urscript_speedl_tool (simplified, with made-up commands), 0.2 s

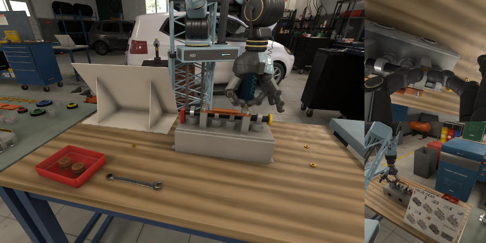R 216 235 558, 1 100 0, 100 -1 3, 6, tips 0 -16 157, 30 106 170, 0 13 159, -30 105 171. Base. Camera 394, 0 47 88, 100 0 0

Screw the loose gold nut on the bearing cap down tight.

speedl(in_tool([-0.002, 0.001, 0.001, 0.01, 0.00, 1.72]), a=5)
rq_move(255)
set_thumb([0.000, 0.000, 0.000])
set_index([0.000, -0.027, 0.013])
set_middle([0.000, 0.000, 0.000])
set_ring([0.000, -0.023, 0.012])
set_base([0.000, 0.000, 0.00])
